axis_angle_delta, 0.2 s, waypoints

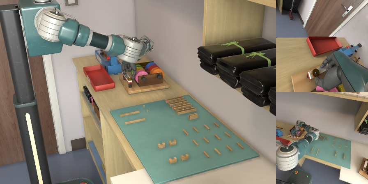R 470 164 83, 0 0 -100, -60 80 0, 19, tips 18 23 124, 16 70 126, 7 43 74, -10 40 66, -22 39 59. Base. Camera -56 -1569 833, 28 86 -43, 94 -33 -4

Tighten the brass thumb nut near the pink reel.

position: 0.2 -0.1 0.1; rotation: -0.32 0.63 -0.71 0.1; gripper: 1.4; thumb: 0.4 0.5 -0.1; index: 0.0 -0.1 0.0; middle: 0.0 0.0 0.0; ring: 0.0 0.0 -0.1; little: 0.0 0.0 0.0
base: 0.0 0.0 0.0
